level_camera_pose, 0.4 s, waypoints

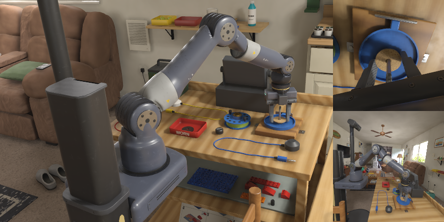R 380 704 1343, 0 100 0, 100 0 -4, 49. Base. Camera 751, -4 43 90, 100 9 0
R595676586500600500600500496049 B500500500

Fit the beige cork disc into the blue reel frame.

R595676585499600500600501496062
